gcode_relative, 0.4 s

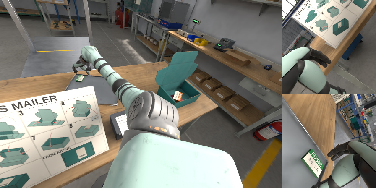R 582 -604 871, 6 -27 -96, 97 23 0, 68, tips 12 -1 105, 17 79 105, 3 79 105. L 415 254 886, 11 -18 -98, -49 85 -21, 62, tips 12 -2 104, 17 -76 105, 4 -77 106. Base. Head -76 42. Camera 99 -82 1336, 7 -72 -69, -96 -24 16

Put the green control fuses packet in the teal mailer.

T1 G91 G1 X24.6 Y-1.1 Z-2.8 A-0.9 B-0.3 C0.5 S68.2
T2 G91 G1 X0.0 Y0.0 Z0.2 A0.0 B0.0 C0.0 S61.1
